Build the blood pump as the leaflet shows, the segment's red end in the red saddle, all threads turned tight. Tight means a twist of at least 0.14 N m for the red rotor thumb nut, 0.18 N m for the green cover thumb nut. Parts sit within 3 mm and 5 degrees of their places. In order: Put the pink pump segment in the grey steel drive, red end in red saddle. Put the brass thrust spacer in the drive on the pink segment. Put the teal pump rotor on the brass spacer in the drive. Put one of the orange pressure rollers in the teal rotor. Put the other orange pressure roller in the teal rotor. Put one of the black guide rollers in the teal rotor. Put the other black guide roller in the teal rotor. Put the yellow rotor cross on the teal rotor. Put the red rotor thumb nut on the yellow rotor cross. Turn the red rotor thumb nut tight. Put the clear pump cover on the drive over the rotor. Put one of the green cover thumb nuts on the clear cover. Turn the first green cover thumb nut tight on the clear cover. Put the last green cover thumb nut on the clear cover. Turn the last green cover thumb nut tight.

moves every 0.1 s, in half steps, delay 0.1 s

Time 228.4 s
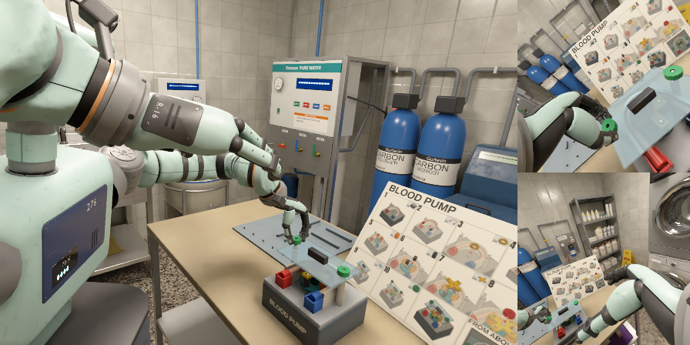C517 R494521328522556580596504471081t513490603i518589604m503590605e437532239 L527590413510599489418502443018t513477604i520446605m506446606e478562473

L496498501
hold
hold
L498498500500516500500
L498496502500532500500
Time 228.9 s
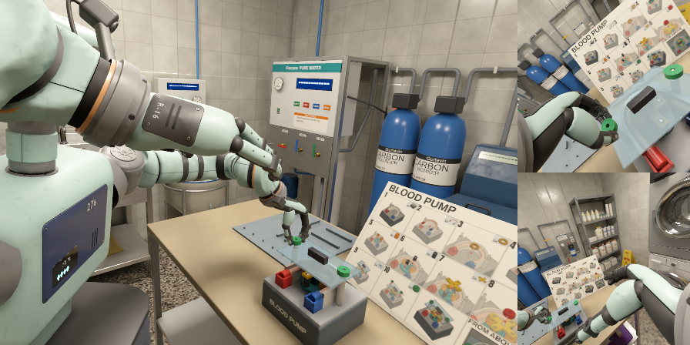C517 R494521328522556580596504471081t513490603i518589604m503590605e437532239 L527590413510599489417502444018t513477604i520446605m506446606e478562473

L498496502500536500500
L498498500500536498500t500487496i499505498m499508496e479542511
L498496500500536498500t500488497i499504499m499507497
L498496500500534500500t500492498i500503499m499505498
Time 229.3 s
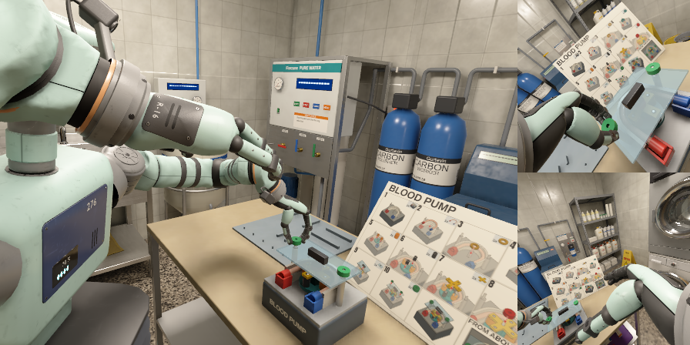C517 R494521328522556580596503471081t513490603i518589604m503590605e437531239 L527590413506599487404502472018t514477605i520446605m505446605e473572477

L498496502500520498500t500497500i500501500m500502500
L498496500500506498500t499500500i501500500m501500500
Lt499501500i500499500m501499500
Lt499502500i500498500m501498500
